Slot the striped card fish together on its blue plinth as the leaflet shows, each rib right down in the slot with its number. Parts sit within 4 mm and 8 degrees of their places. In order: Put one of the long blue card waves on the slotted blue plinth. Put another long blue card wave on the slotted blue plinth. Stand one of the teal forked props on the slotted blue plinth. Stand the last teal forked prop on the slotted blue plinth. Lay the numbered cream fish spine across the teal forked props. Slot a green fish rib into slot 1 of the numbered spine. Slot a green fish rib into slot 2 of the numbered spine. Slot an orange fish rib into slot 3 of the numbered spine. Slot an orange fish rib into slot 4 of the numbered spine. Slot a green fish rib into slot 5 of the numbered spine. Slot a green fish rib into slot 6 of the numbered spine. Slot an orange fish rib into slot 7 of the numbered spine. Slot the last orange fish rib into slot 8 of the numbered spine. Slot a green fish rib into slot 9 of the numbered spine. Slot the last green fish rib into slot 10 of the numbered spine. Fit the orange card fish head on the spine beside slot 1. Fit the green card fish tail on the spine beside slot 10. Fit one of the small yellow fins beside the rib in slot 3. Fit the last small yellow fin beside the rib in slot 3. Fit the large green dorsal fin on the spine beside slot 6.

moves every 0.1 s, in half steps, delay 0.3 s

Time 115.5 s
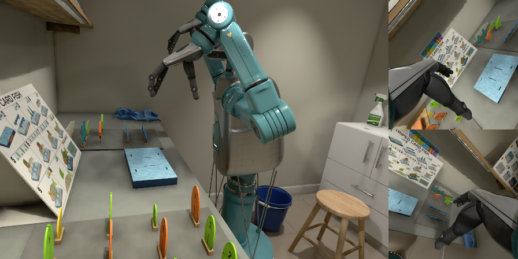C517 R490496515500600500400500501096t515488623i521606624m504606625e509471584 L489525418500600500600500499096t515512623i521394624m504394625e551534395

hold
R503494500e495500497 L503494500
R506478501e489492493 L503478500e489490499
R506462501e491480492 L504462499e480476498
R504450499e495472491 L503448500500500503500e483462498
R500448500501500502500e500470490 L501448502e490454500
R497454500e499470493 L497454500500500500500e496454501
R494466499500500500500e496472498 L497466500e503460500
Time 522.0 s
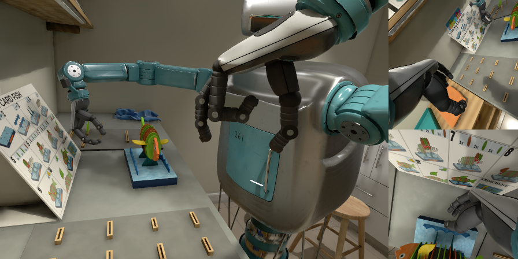C517 R426569438581555481444583500022t515529624i524566626m506565625e456518495 L515522315500600500599500484044t515494621i515413622m506456574e605497296

R467496491497488522500
R478498495497494515500
R488500497499498508500
hold
hold
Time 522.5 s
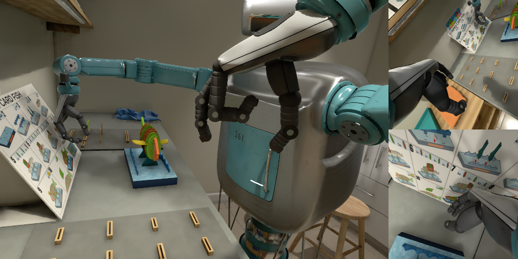C517 R415569436568573490426567489022t515529624i524566626m506565625e455517492 L515522315500600500599500484044t515494621i515413622m506456574e605497296

hold
B498497498
B495488491
B490475483
B484463474
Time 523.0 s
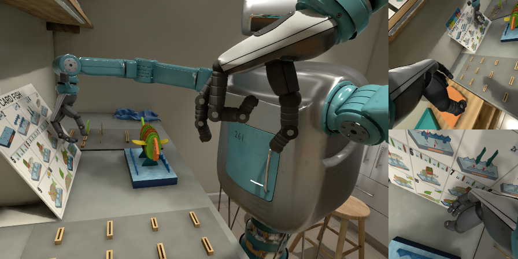C517 R413569436565575490424564488022t515529624i524566626m506565625e455517492 L515522315500600501599500484044t515494621i515413622m506456574e605497296

B480453468
B477447463
B476444461
B476445461
B478449464
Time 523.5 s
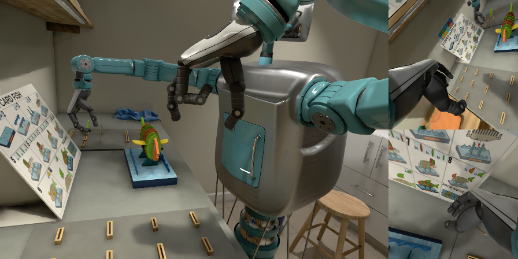C517 R412569475564575483423564496022t515529624i524566626m506565625e459517527 L501522345500600501597500474044t515494621i515413622m506456574e589497317

B481455469
B485465476
B490476483
B495489492
hold
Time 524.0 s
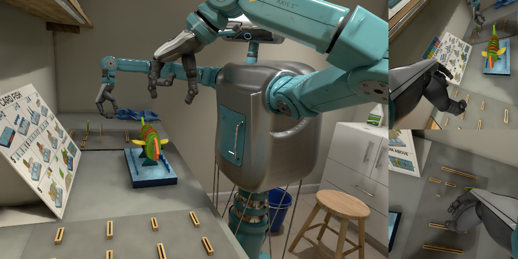C517 R416569525561575475423564506022t515529624i524566626m506565625e470517570 L488522384500600500593500462044t515494621i515413622m506456574e572497345

hold
hold
hold
R501500502
hold
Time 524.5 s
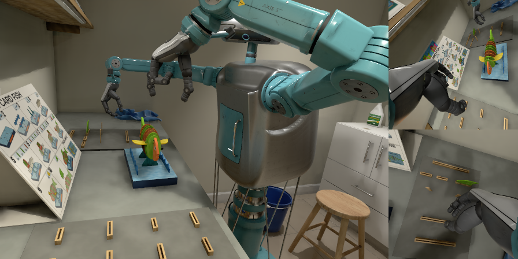C517 R417569529561575475424564507022t515529624i524566626m506565625e471517574 L487522388500600501592500461044t515494621i515413622m506456574e570497348

hold
hold
R493500501501498504500
R484502500500494510500
R473502498502490519500
R463504499504486525500
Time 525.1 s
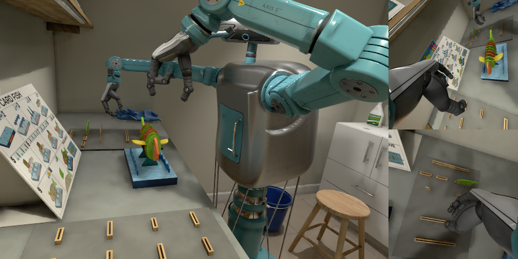C517 R417569530561575475423564507022t515529624i524566626m506565625e472517574 L487522388500600501592500461044t515494621i515413622m506456574e570497348

R456502499506484531500
R453504499506482533500
R452506500505482535500
R452506500503482533500
R452506500503482533500
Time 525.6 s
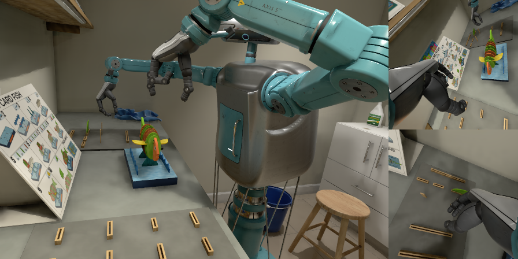C517 R408570530546587484412547500022t515529624i524566626m506565625e471517574 L487522388500600501592500461044t515494621i515413622m506456574e570497348

R453506499505482535500
R453506502505484535500
R453506502505484532500
R454510500505484532500e501506502
R459516500504484530500
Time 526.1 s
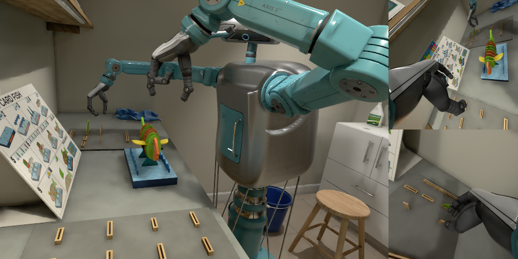C517 R394572530520598493403519485022t515529624i524566626m506565625e471519574 L487522388500600501592500461044t515494621i515413622m506456574e570497348

R470524501503488523500
R478536502501492514500
R487534500
R494526499
R500514500
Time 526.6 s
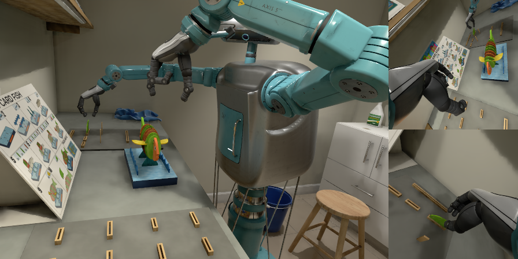C517 R383576531496600498404496473022t515529624i524566626m506565625e471522574 L487522388500600501592500461044t515494621i515413622m506456574e570497348

hold
hold
hold
hold
hold
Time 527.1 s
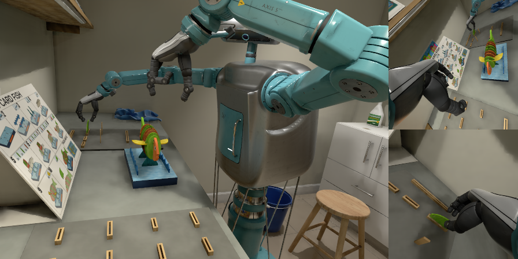C517 R382581531494600498404494472022t515529624i524566626m506565625e471524573 L487522388500600501592500461044t515494621i515413622m506456574e570497348

R499500498
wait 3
R500506497501500502500t500505500i500494500m500495500
R500512497
R499520498t500505500i500493500m500495500
R497524500t500505500i500493500m500495500
R497526500t500504500i500493500m500495500
R499526498t500505500i499493499m500495500
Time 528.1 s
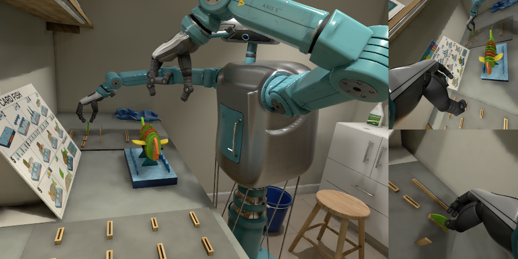C517 R382582530494600498404494472013t515533624i524561626m506561625e471525573 L487522388500600501592500461044t515494621i515413622m506456574e570497348

R500522500t500505500m500495500
R500514500t501500500i500498500m500495500
R500508500t501504498i499497499m500499499
hold
Rt500507498i499496499m500499499
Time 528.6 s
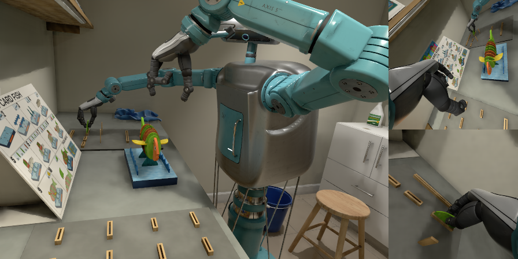C517 R381588530494600499404494472001t515538625i524553626m506554626e470528571 L487522388500600501592500461044t515494621i515413622m506456574e570497348

Rt500506499
hold
hold
hold
R500496500
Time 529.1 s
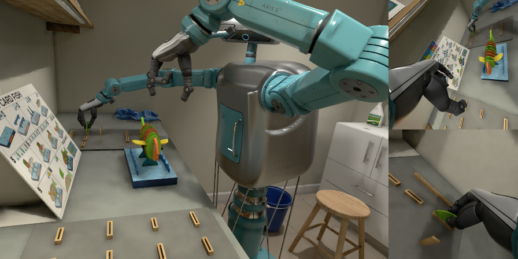C517 R381589530494600499404494472000t515538625i524552626m507553625e470528571 L487522388500600501592500461044t515494621i515413622m506456574e570497348

R500490500
R497478500
R500466500
R509456493
R522450480e507470515
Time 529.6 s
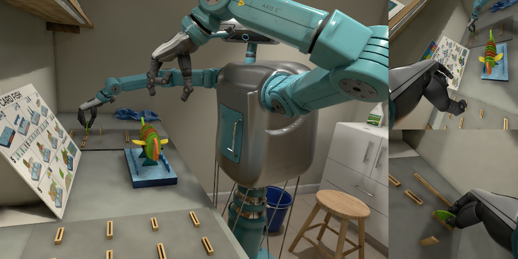C517 R382588530494600499404494472000t515538625i524552626m507553625e470528572 L487522388500600501592500461044t515494621i515413622m506456574e570497348

R543452461
R562458446500498500500
R574464436
R579466429500498497500
R581466428500498497500
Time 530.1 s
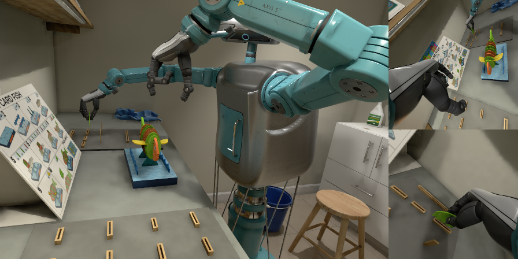C517 R390575522493600498404493472000t515538625i524552626m507554625e472521576 L487522388500600501592500461044t515494621i515413622m506456574e570497348

R581466428e497480492
R581464428500496500500e493478488
R580464427e488478479
R580468427
R580466427499498498500
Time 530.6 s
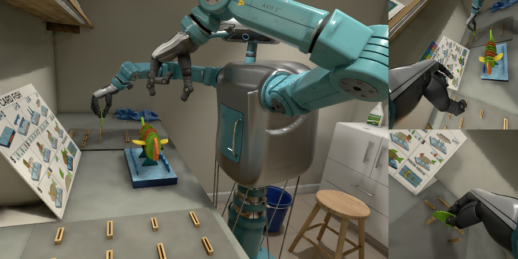C517 R411566504493600498405493470000t515538625i524552626m507554625e473516576 L487522388500600501592500461044t515494621i515413622m506456574e570497348

R582466430
R579466429500496497500e479476451
R581466428e478468441
R581466428e479470435
R581464428500498500500e481470428
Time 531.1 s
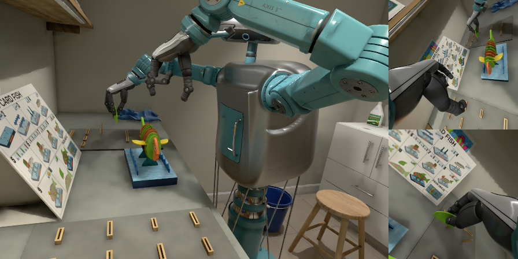C517 R431557485494600498405494468000t515538625i524552626m507554625e468512567 L487522388500600500592500461044t515494621i515413622m506456574e570497348

R581466428e485466420
R581466428500498500500e490466413
R578466428e494468413
R573472434500498497500e501468418
R563484445500498497500
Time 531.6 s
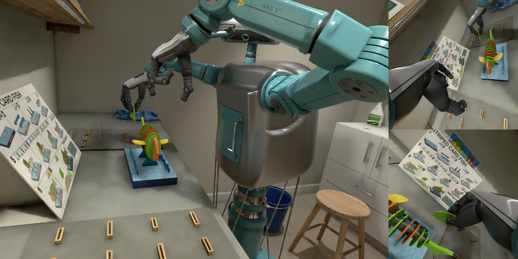C517 R450549468494600498406493467000t515538625i524552626m507554625e464505552 L487522388500600500592500461044t515494621i515413622m506456574e570497348

R543502461
R525516477500498500500
R511522491
R503518498
R500510500
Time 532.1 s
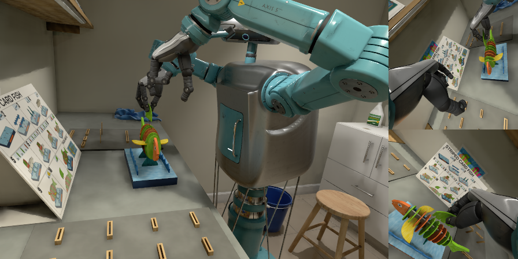C517 R466546453495600498406494465000t515538625i524552626m507554625e464499531 L487522388500600500592500461044t515494621i515413622m506456574e570497348

hold
hold
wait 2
R500502500498504501500
R498504501497510502500
R498508501497514502500
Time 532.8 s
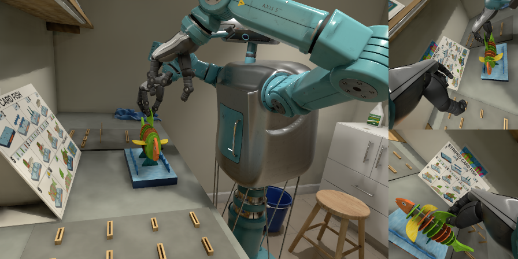C517 R467548453495600498407494465000t515538625i524552626m507554625e463500530 L487522388500600501592500461044t515494621i515413622m506456574e570497348

R498510501497516502500
R498510501498512504500
R500510500
R500510500500502500500
R500508500
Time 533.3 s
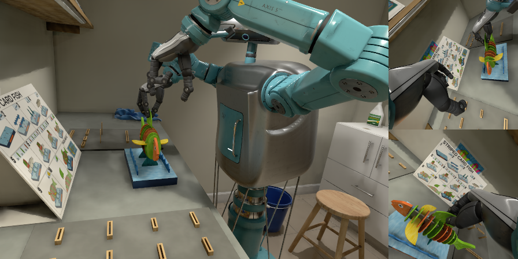C517 R466550453492600496404492475000t515538625i524552626m507554625e463501527 L487522388500600501592500461044t515494621i515413622m506456574e570497348

hold
hold
hold
hold
hold
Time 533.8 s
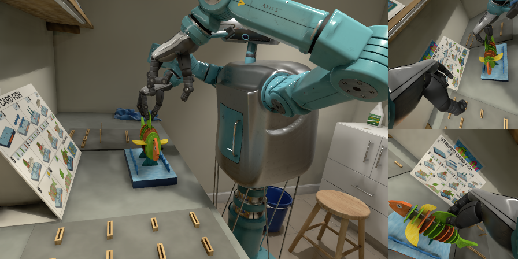C517 R466552453492600496403491476000t515538625i524552626m507554625e463502527 L487522388500600501592500461044t515494621i515413622m506456574e570497348

R500500503
hold
R500502503
R502504503
R502502503
R503496500
R503498500
R503504500
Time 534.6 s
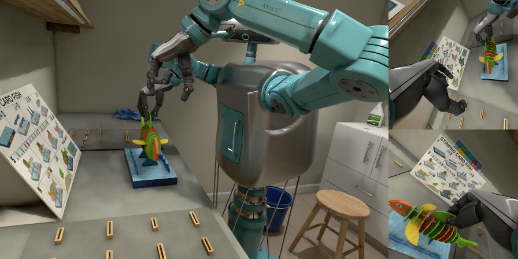C517 R467552454492600496403491476000t515538625i524552626m507554626e463502527 L487522388500600501592500461044t515494621i515413622m506456574e570497348

R501502502
R500496500
R497498500
R496504498
R496502498t502506498
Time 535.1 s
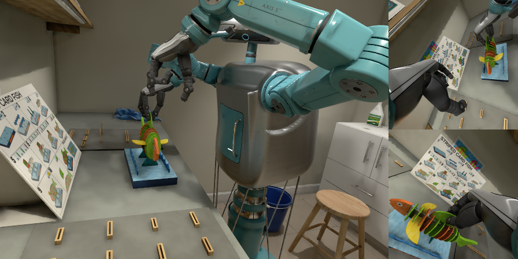C517 R467552454492600496403491476000t515538625i524552626m507554626e463502527 L487522388500600501592500461044t515494621i515413622m506456574e570497348

R496496498
R499498498
R501504502
R503502500
R501498502
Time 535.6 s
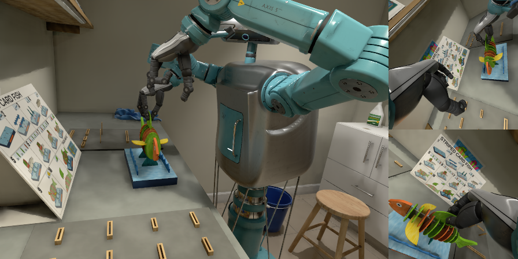C517 R466552453492600496403491476000t515538625i524552626m507554626e463502527 L487522388500600501592500461044t515494621i515413622m506456574e570497348

R503500500
R500506500
R502508499
R500506497
R502506496501498502500
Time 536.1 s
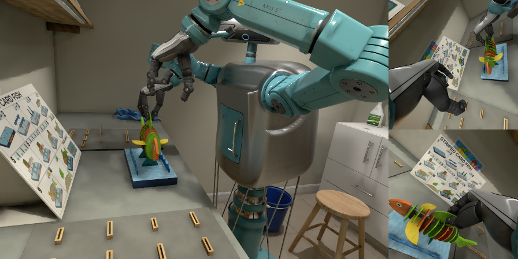C517 R467552454492600496403491476000t515538625i524552626m507554626e463502527 L487522388500600501592500461044t515494621i515413622m506456574e570497348

R502504496504498502500
R500502497
hold
hold
hold
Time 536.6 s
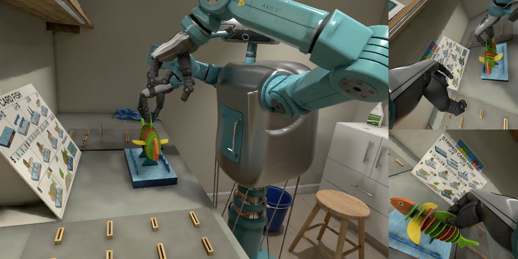C517 R467554453491600498404491475000t515538625i524552626m507554626e463503526 L487522388500600501592500461044t515494621i515413622m506456574e570497348

hold
R500504500501500502500e502496496
R500510500502500503500e502496493
R500510500
R500508500501500502500
hold
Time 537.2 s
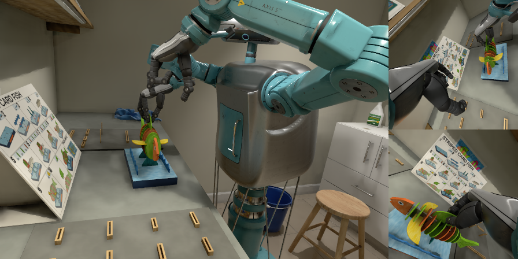C517 R467554453491600499404491475000t515538625i524552626m507554626e463502525 L487522388500600501592500461044t515494621i515413622m506456574e570497348

R500502500
hold
Rt501505499
hold
Rt500503499i500498499m500499499
Rt500500499i500501500m500500501
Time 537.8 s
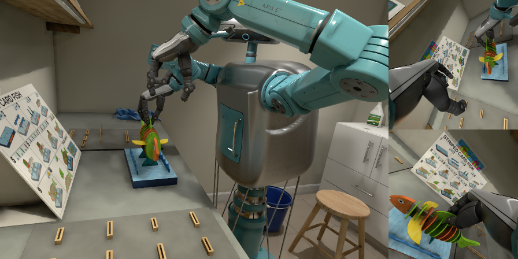C517 R467556453489599499404490475000t515538625i524552626m507554626e463503525 L487522388500600501592500461044t515494621i515413622m506456574e570497348

Rt500499500m500501500
Rt500498500i500502500m500502500
Rt500498500i500502500m500503499
Rt500497500i500503500m500503500
Rt500496500i499508500m500504500
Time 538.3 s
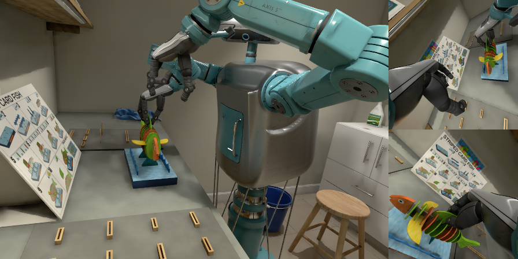C517 R467556453490599500404490475003t515537625i524553626m507555626e463503525 L487522388500600501592500461044t515494621i515413622m506456574e570497348

Rt500498500i499506500
hold
hold
R500498500i501500499
R502496499
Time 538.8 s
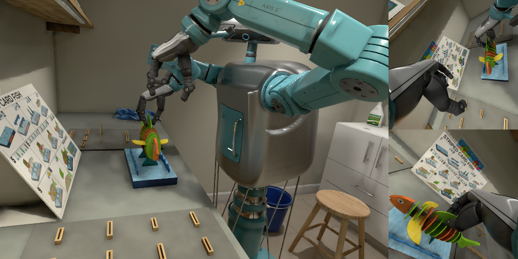C517 R467556453490599500404490475012t515533624i523561626m507560625e463503525 L487522388500600501592500461044t515494621i515413622m506456574e570497348

R502494499
R500492500
hold
hold
hold
hold
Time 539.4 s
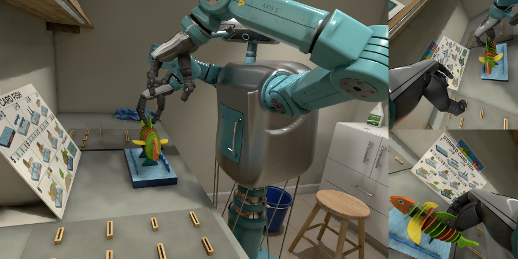C517 R467554453489599500404490475012t515533624i524560625m507560625e463502525 L487522388500600501592500461044t515494621i515413622m506456574e570497348

R503494500
R503486500
R503472500
R503458500
R504442499e512456503
R504432499e520436509
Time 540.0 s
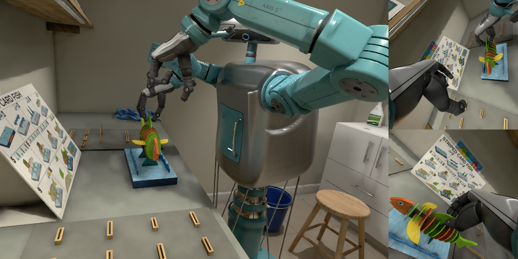C517 R467551453489599500404490475012t515533624i524560625m507560625e464501525 L487522388500600501592500461044t515494621i515413622m506456574e570497348

R503430500e522440511
R501436502
R501454502
R500470500
R500486500
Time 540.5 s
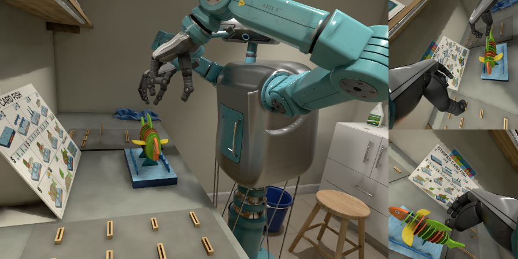C517 R468535453489599499404490475012t515533624i524560625m507560625e468488527 L487522388500600501592500461044t515494621i515413622m506456574e570497348

hold
hold
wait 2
R497498512t500495500i500505500m500506500
R490496529t500489500i500511500m500511500
R481492556500498497500t500484500i500515500m500515500
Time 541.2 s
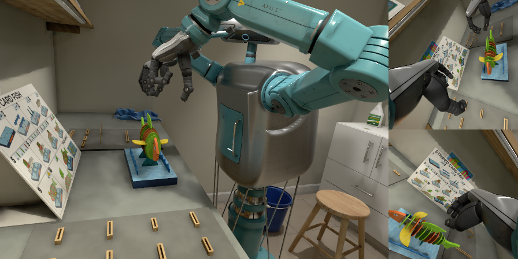C517 R468531453489599499404490475012t515533624i524560625m507560625e469487527 L487522388500600501592500461044t515494621i515413622m506456574e570497348

R473490578501498494500t500482500i500517500m500517500
R469488593501498494500t500486500i500514500m500514500e501514607
R469486599502498496500e510514612
R467486600502498496500e520516612
R466486601501498494500
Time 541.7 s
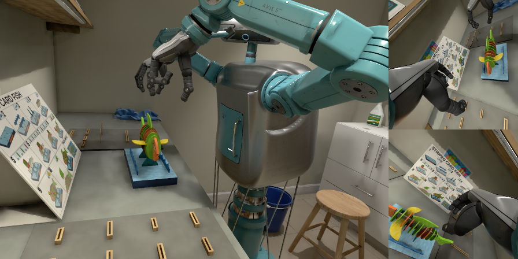C517 R464529466492600499404492474049t515515625i524579625m507579626e468489545 L487522388500600501592500461044t515494621i515413622m506456574e570497348

R466486601
R466486601502498496500
R467486600502498496500
R466486599501498494500
R468486595
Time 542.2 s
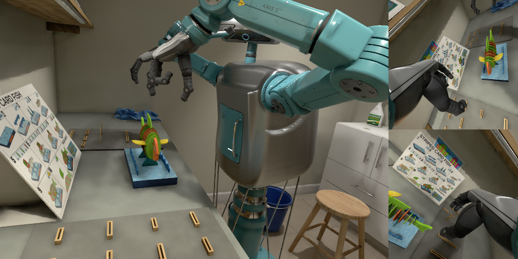C517 R456526493495600499404495472060t515510625i524585625m507585625e475496574 L487522388500600501592500461044t515494621i515413622m506456574e570497348

R472488586502500496500
R478490566
R485494542
R493498521502500499500
R498500507
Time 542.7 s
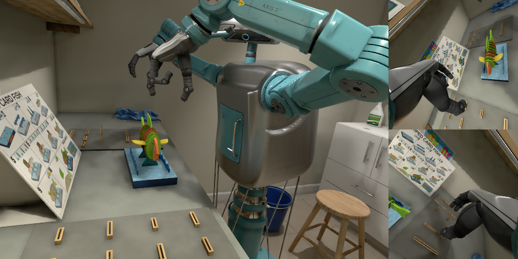C517 R448522517499600500404499471060t515510625i524585625m507585625e487504591 L487522388500600501592500461044t515494621i515413622m506456574e570497348

hold
R500500500500500500500
hold
hold
hold
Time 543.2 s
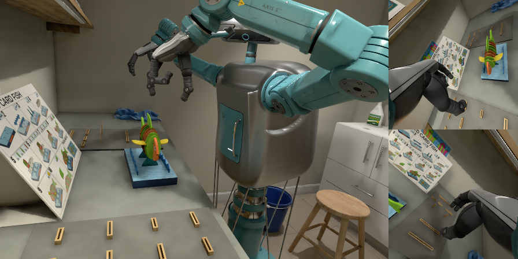C517 R447522521500600500404500471060t515510625i524585625m507585625e488505592 L487522388500600501592500461044t515494621i515413622m506456574e570497348

hold
hold
hold
hold
hold
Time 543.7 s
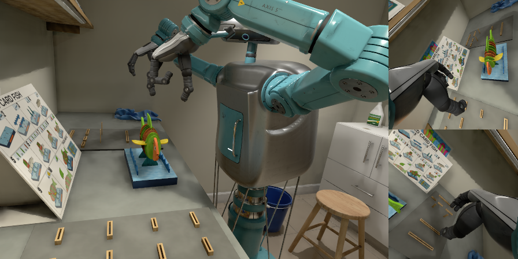C517 R447522521500600500404500471060t515510625i524585625m507585625e488505592 L487522388500600501592500461044t515494621i515413622m506456574e570497348

done
